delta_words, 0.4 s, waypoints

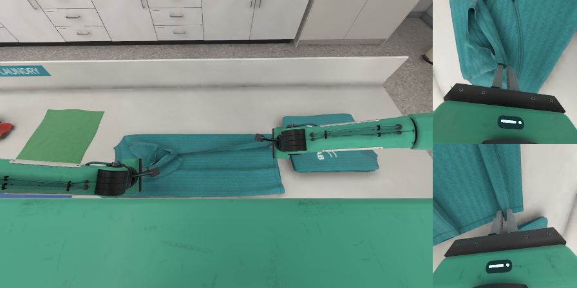R 234 653 372, 0 89 45, -1 -45 89, 10. L -277 648 247, -1 89 45, 1 45 -89, 10. Base. Head 0 60. Camera 1490, 0 87 50, 100 0 0

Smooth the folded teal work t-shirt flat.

R up 3 away 5 tipnear 13 tipright 1 open 37 L near 1 tipnear 6 open 17 B500500500 E500499
